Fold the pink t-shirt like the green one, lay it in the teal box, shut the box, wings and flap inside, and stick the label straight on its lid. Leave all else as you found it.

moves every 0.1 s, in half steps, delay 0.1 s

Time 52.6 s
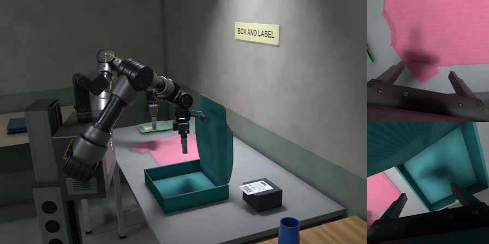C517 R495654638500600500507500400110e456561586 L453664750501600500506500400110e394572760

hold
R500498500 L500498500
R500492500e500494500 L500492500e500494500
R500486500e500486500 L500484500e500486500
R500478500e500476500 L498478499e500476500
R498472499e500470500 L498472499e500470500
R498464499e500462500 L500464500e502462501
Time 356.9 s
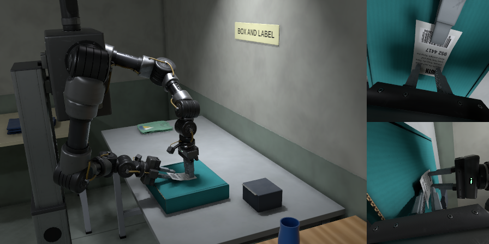C517 R483675616585537536534407515014e405633535 L501680624505600502461500592037e475574666

R484500494 L500506500
R471498488
R465496485
R463494484500500500503
R463486481
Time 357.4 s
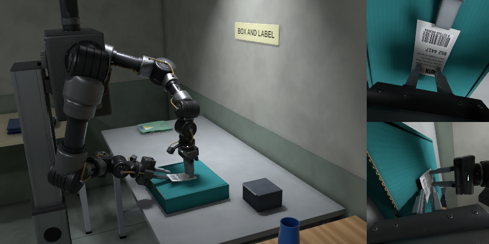C517 R477674614585538536535407515014e402632532 L501680624505600502461500592037e475574666

R462478477500500500506
R467470477
R476468473
R486468474499498502500
R492470472499496504504
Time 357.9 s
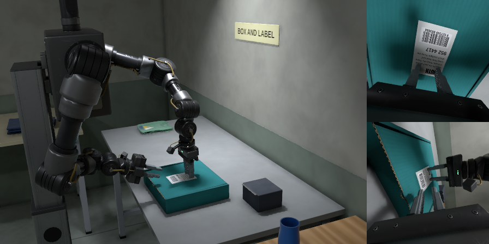C517 R470669609585538536535407515020e395630526 L501680624505600502461500592037e475574666

R499472467498494506500
R503474463498494506500
R508474457496494507500
R510476453496494507503
R514478451498494506500
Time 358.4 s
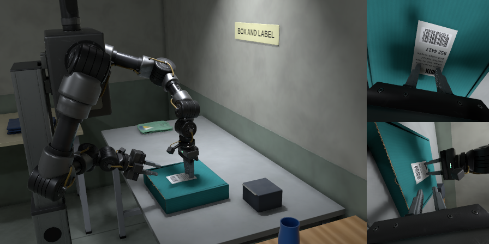C517 R469662600581543539539410519024e393628515 L501680624505600502461500592037e475574666

R514480451498496506500
R517482451496496505500
R517484451496496505503e522494448
R518488452499496504500
R517490456499496504500
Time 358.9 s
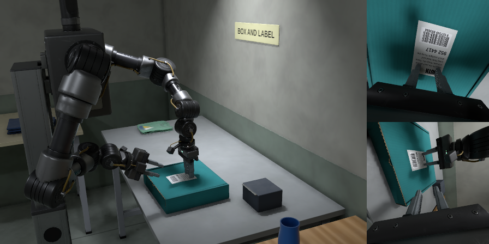C517 R473656586577548541542413523030e397627501 L501680624505600502461500592036e475574666

R511494472
hold
hold
R502500501
hold
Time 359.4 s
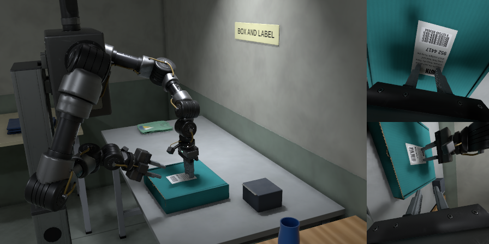C517 R475655582576550542543413524030e400626494 L501680624505600502461500592036e475574666

hold
L497498500
L494490498
L483484493
L471484488
L461494484
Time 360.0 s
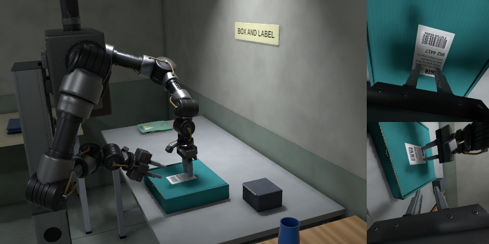C517 R475655582576550542543413524030e400626495 L498678623505600502461500592036e475573667

L463506484
L474514488
L487516494
L494514498
L497512500
